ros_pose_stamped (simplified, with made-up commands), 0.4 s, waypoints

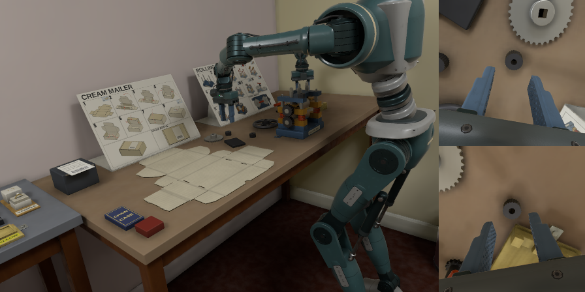R 540 -393 65, -1 0 -100, -78 -63 0, 41. L 577 169 73, -1 0 -100, 100 -4 -1, 41. Base. Camera -399 1211 471, 67 -66 -34, -73 -68 -10
right_pose: {position: {x: 0.5403, y: -0.3926, z: 0.0655}, orientation: {x: -0.903, y: 0.429, z: 0.005, w: 0.001}}
right_gripper: {position: 0.0407}
left_pose: {position: {x: 0.5773, y: 0.1691, z: 0.0735}, orientation: {x: -0.721, y: -0.693, z: 0.004, w: 0.003}}
left_gripper: {position: 0.0410}
base: {forward: 0.0000, left: 0.0000, turn_left: 0.000}

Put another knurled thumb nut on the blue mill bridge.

right_pose: {position: {x: 0.5401, y: -0.3925, z: 0.0656}, orientation: {x: -0.903, y: 0.429, z: 0.005, w: 0.001}}
left_pose: {position: {x: 0.5790, y: 0.1715, z: 0.0169}, orientation: {x: -0.724, y: -0.690, z: 0.000, w: -0.002}}
base: {forward: -0.0001, left: 0.0002, turn_left: 0.000}
